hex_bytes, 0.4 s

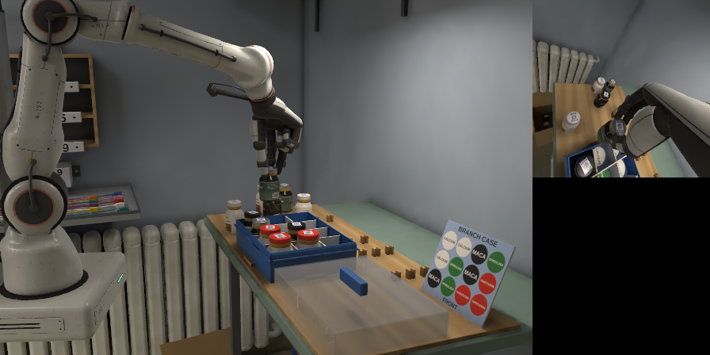R 6 248 1280, 0 100 1, 43 -1 90, 33, tips 21 39 176, 34 94 178, 9 92 178, -14 61 80, -31 59 73. Base. Camera 446, 0 21 98, 100 1 0

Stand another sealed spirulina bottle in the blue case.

52653A8067F77FA81FDE5800800800800800800800800800800800800800800800800800800
